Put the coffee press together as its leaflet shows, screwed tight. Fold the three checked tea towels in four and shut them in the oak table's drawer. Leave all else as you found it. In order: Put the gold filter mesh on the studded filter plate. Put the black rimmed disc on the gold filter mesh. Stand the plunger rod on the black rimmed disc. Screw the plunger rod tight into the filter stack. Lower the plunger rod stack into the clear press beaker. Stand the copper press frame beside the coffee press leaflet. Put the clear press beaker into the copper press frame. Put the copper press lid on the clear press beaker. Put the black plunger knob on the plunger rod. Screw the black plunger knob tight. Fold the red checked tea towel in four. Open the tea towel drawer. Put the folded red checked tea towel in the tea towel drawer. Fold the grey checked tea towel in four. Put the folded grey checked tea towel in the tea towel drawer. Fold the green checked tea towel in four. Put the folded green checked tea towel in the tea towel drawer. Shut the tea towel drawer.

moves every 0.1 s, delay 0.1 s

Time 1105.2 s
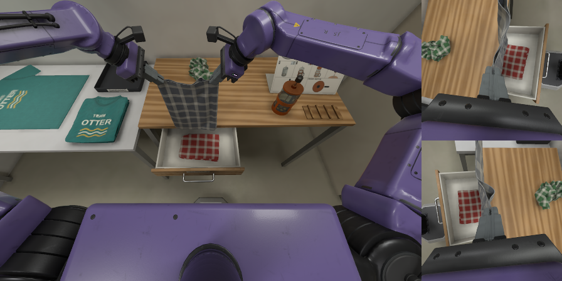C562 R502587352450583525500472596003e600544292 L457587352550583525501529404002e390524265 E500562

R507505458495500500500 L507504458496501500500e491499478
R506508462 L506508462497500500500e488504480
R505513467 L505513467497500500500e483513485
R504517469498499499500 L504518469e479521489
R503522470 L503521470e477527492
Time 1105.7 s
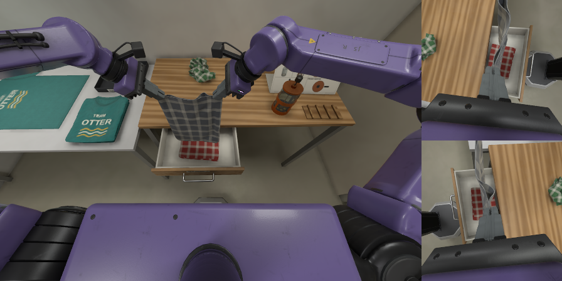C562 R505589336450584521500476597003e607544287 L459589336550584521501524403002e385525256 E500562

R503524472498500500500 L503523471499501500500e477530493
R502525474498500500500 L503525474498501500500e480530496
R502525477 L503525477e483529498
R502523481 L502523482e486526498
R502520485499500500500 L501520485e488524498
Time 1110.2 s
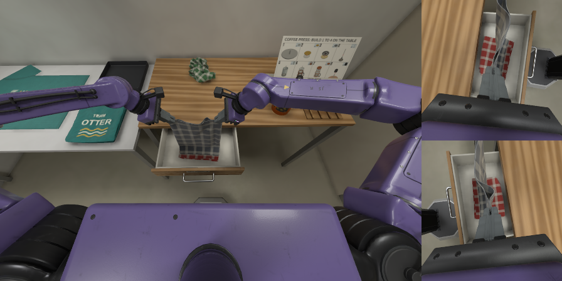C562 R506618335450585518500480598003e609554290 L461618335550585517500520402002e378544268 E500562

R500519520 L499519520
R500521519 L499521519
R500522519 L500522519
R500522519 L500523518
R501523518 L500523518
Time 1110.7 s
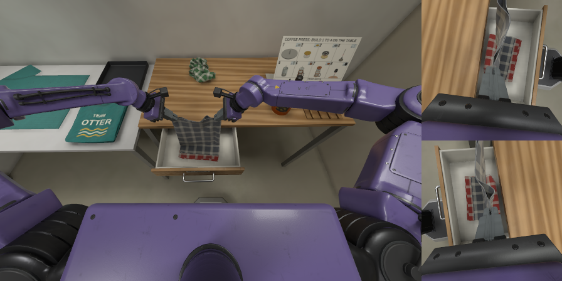C562 R506627343450585518500480598003e605558294 L461627343550585517500520402002e382545276 E500562

R500523518 L500523518
R500524518 L500523518
R500524518 L500523517
R500523517 L499523517e506516514
R500522515 L499522515
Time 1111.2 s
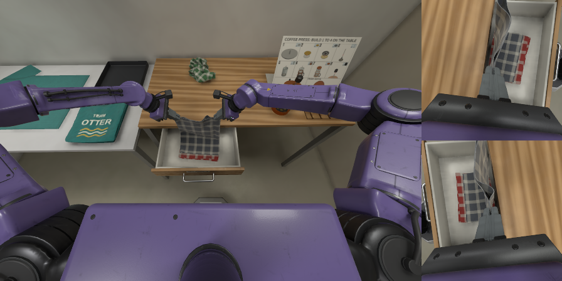C562 R506637351450585518500480598003e601564298 L461637351550585517500520402002e387549284 E500562

R500519512 L500520513
R500515509 L500515509
R500510506 L500510506
L500505503
R500502501
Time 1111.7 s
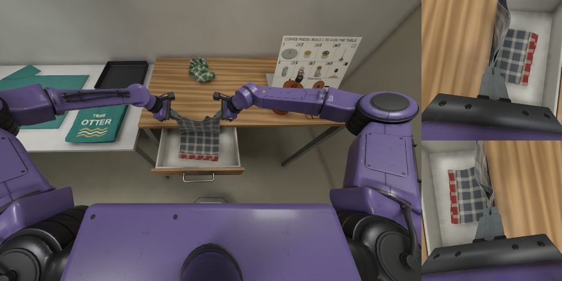C562 R506643356450585518500479598003e598568300 L461643356550585517500520402002e389554289 E500562

L500501500
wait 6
R500503500 L500503500
R500506500 L500505500
R500511499 L500510500
R500514499 L500514500
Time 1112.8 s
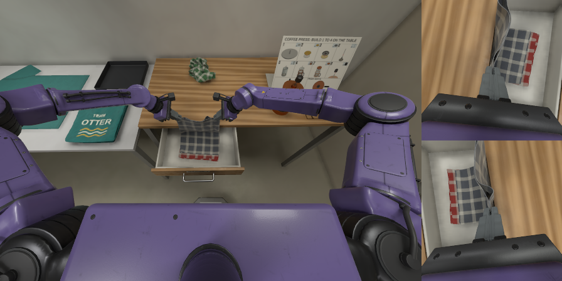C562 R506644356450585518500479598003e598569301 L461644356550585518500521402002e389555289 E500562

R500518500 L500519500
R500521500 L500522500
R501525500 L500525500501499499500
R501526499 L500526500
R500526498 L500526499
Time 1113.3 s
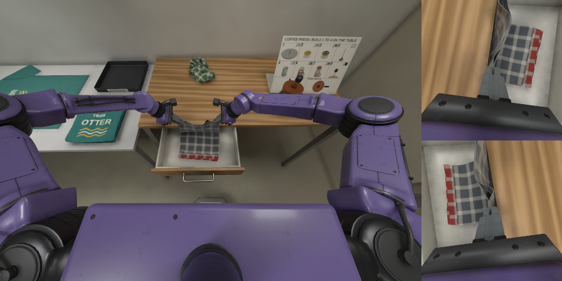C562 R507652356450585518500479598003e597572301 L461653356550585518500521402002e391558291 E500562

R500526496501500500500 L500526498501500500500e501516504
R500526494502500500500 L500525495502500501500
R501525492 L499525493503500501500
R500523488503500499500 L500523490504500501500
R500521485504500499500 L500521487504500501500
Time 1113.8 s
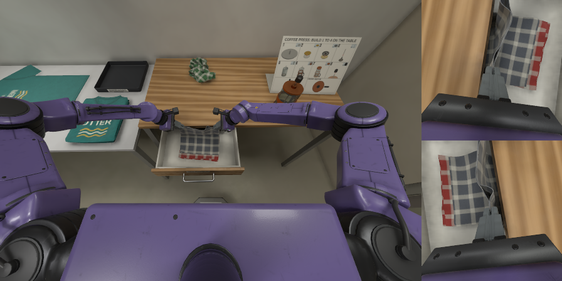C562 R507664354450585519500478597003e595578302 L461664354550584521500523403002e392564293 E500562

R500520483505500498500 L500520485504499502500
R500520481505501498500 L500519483504499503500
R501520481504501497500 L501520483505499503500
R501519481504501497500 L501519483505499503500
R500519481505501497500 L501519483505499503500
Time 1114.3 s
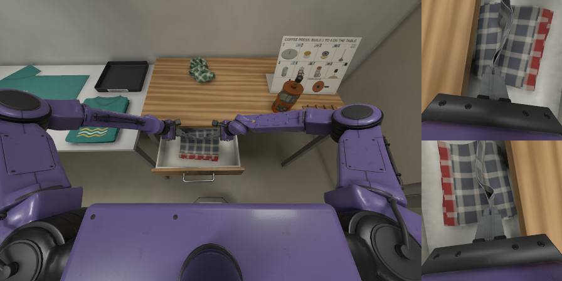C562 R507672347453585525500471596003e595579302 L462672348547584527500530405002e396562296 E500562

R500518481505501497500 L500518483505499504500
R500518481505501496500 L499518483505499504500e558482522
R500517481505501496500 L499517483504499504500
R500517481505502497500 L499517483504498504500
R500516482504502497500 L499516484504498504500
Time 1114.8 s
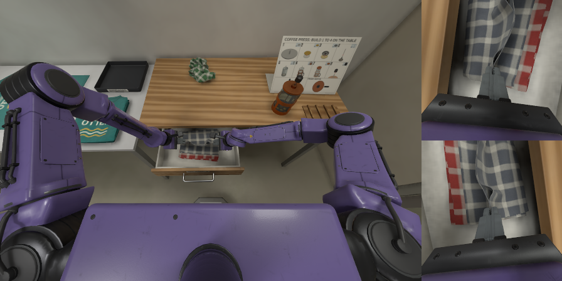C562 R506680338458585532499464593003e596585300 L461679340542584533500536407002e416554305 E500562

R500515484 L499515485
R500513487502501497500 L500514488502499503500
R500511491 L500511491
R500507494 L500508494
R501504497500500499500
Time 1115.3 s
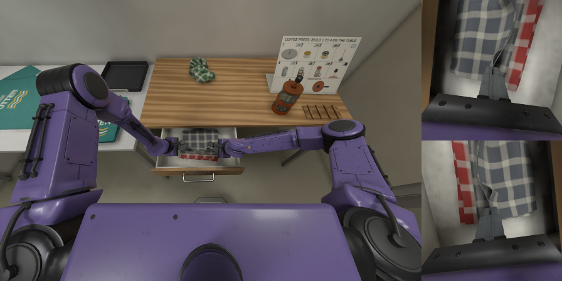C562 R507685333462585536500461592003e596591299 L461685335538585537500540408002e429555308 E500562

hold
hold
R500501500
hold
R500501500500500500516 L500501500500500500516
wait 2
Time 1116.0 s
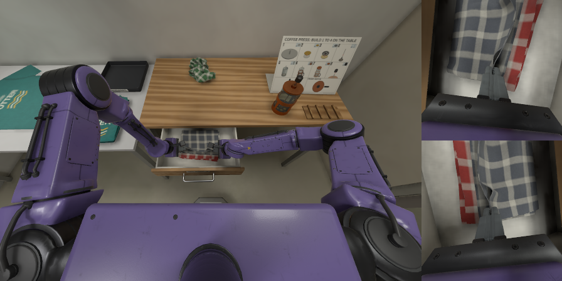C562 R507686332462585536499461592014e596592298 L461686334538585537500540408005e429556309 E500562

hold
R500501500500500500512 L500501499500500500511
R501500498 L499500498
R502499497 L498499497
R504495495 L496495496
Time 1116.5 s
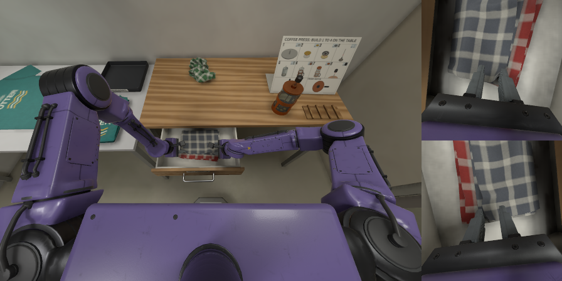C562 R507686332462585536499461592031e596592298 L461686334538585537500539408029e429556309 E500562

R506491495 L494491494
R508484494 L492484494
R510477494 L490477494
R512467495 L488467495e489466487
R513459496 L486458496e484459480
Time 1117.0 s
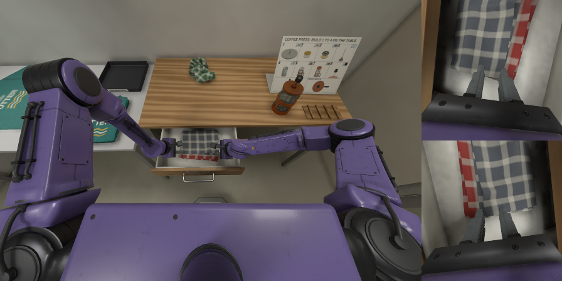C562 R510680330462585536499461592031e600588297 L458680332538585537500540408029e426551307 E500562

R515450498 L485450498
R516445499 L484445499
R516443500 L484443500
R514446500 L485445500
R512452500e517475482 L488453500
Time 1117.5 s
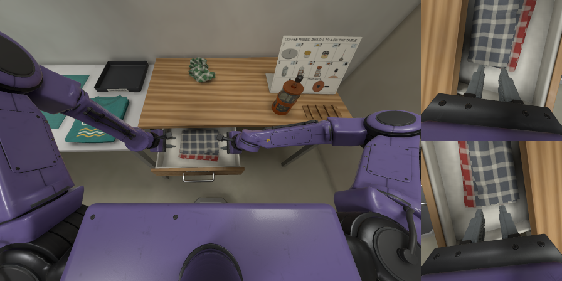C562 R516659329462585536500461592031e609573292 L452659331538585537500540408029e416531294 E500562

R510461500 L490461500
R507472500 L493473500
R504482501 L495481500
R502490501 L498491500
hold
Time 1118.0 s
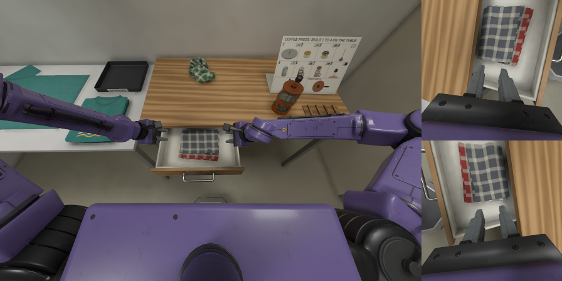C562 R520642329462585536499461592031e616565286 L448642331538585537500540408029e401523278 E500562

hold
R500501500
hold
B501500501
B507500507
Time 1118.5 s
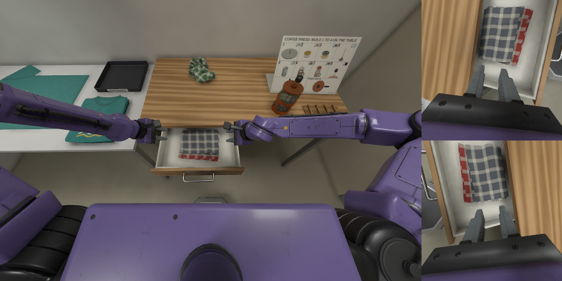C562 R520641329462585536499461592031e616564285 L448641331538585537500540408029e400523276 E500562

B519500520
B533501533
L498503504 B546501541
R498504505 L498504505 B556502550
B563502560
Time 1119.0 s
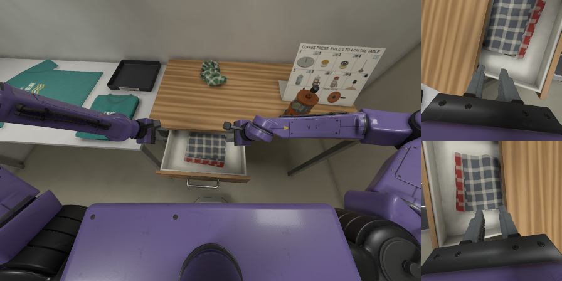C562 R520641329462585536499461592031e616564287 L447641332538585537500540408029e400523278 E500562

B566503567
L498501499500499500500 B567503567
B564503566
B557502559
B548501551
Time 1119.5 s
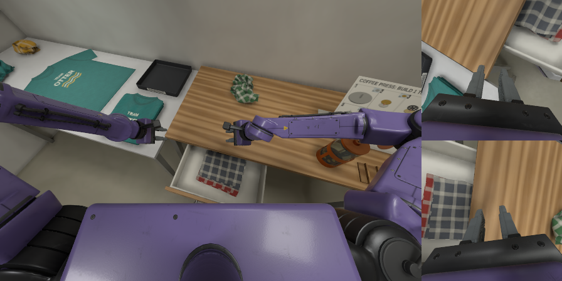C562 R520641329462586536499461592031e616564285 L447641331537585537501539408029e400523276 E500562

B536501538
L501499497 B522500525
hold
R502499496 L502499497
hold
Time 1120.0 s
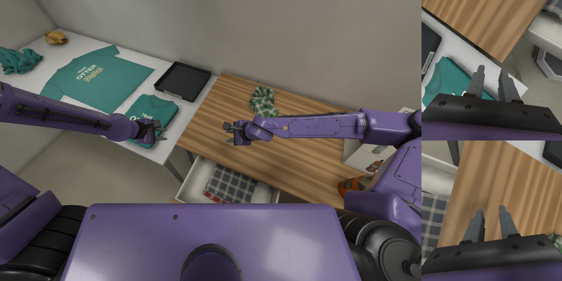C562 R520642328462586535499462592031e616564284 L448642331538585537501539408029e401522275 E500562

L501500499500501500500
hold
hold
hold
hold
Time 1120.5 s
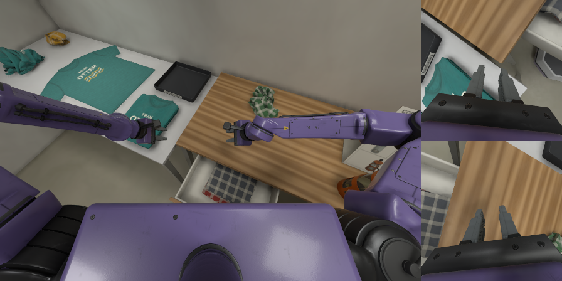C562 R521641329462586536499461592031e616564285 L448641331538585536500539408029e400523276 E500562

hold
hold
hold
R502501502500499499500
R506501504500498499500
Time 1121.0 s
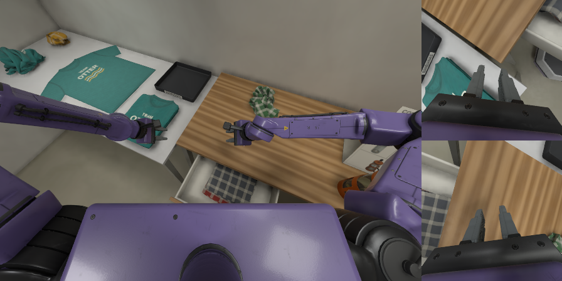C562 R520641329462585536499461592031e616564285 L447641331538585537500539408029e399523276 E500562

R512501508500496497500
R518501512499495496500
R524501518499492494500
R530502521499491492500
R534502525499489491500
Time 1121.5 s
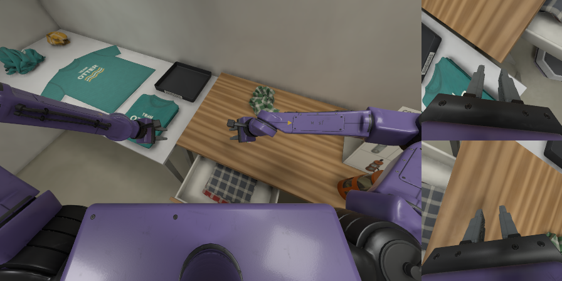C562 R526641333464587533492462592031e617562284 L447641331538585537500539408029e399523276 E500562

R538502526499489490500
R540502528499488490500
R541502529499487489500
R541502530499487489500
R541502530499487489500
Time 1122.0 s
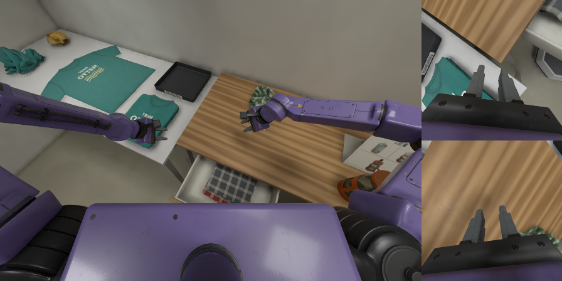C562 R542642344472592526471466589031e618559281 L447641331538585537500539408029e399523276 E500562

R541502529499487489500
R541501529499487489500
R541501529499487489500
R542501530499487489500
R542502530499487489500
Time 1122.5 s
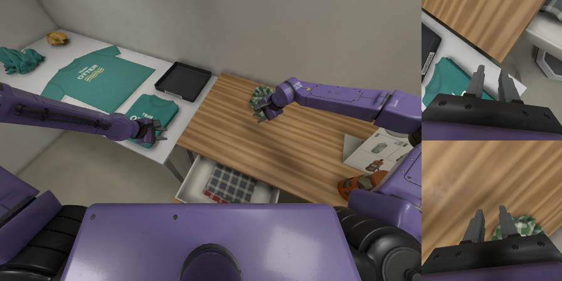C562 R560642357482596520449474582031e616558284 L447641331538585537500539408029e400523276 E500562

R542501530499487489500
R541501529500487489500
R541501529500487490500
R541501530500487490500
R541501530499488490500
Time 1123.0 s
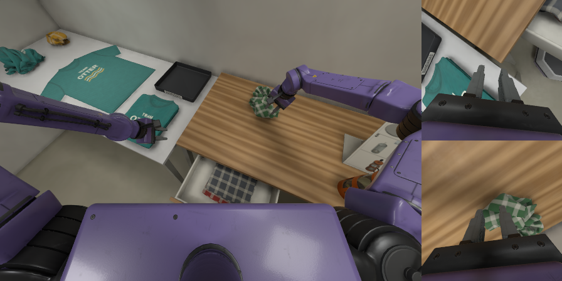C562 R578642369494598516431484571031e612558288 L447641331538585537500539408029e400523276 E500562

R538501528499488490500
R536501526499489490500
R530501522500491491500
R525501518500492493500
R518501513500494495500
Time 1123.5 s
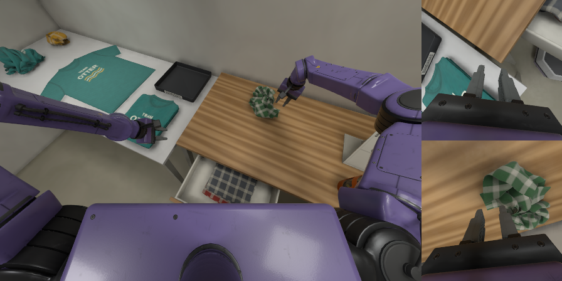C562 R594642381505599514418496558031e604560295 L447641331538585536500539408029e400523276 E500562

R513501509500496496500
hold
hold
hold
hold
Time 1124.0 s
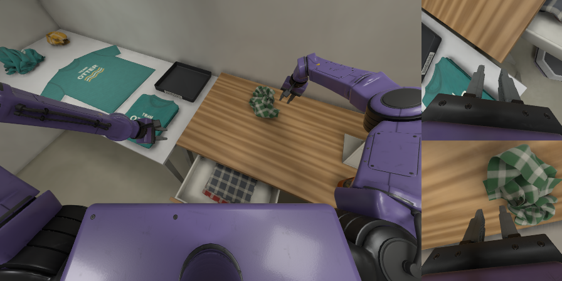C562 R599643385509599514415500553031e602562298 L447641331538585536500539408029e400523276 E500562

R500504501500500500503
R501509503500499500500
R500515505500498500500
R500520507501497500500
R500522508
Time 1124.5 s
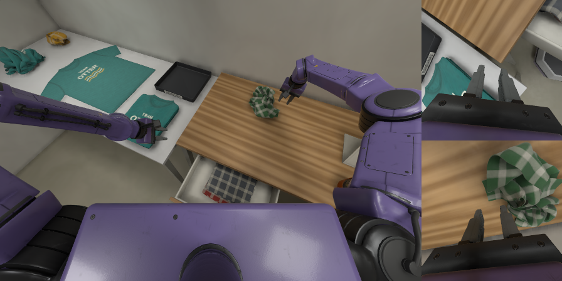C562 R600646386509598515414501552034e600564299 L447641331538585536500539408029e400523276 E500562

R500523508500497501500
R500522508500497500500
R501522508500497500500
R500519507501498500500
R500515505
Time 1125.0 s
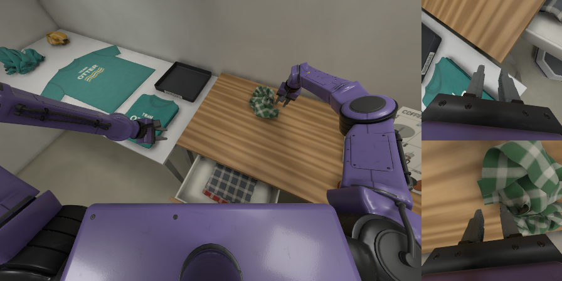C562 R600655390508599515412500548034e596572302 L447641331538585536500539408029e400523276 E500562

R500509503501499500500
hold
hold
hold
R500502500
R500505500
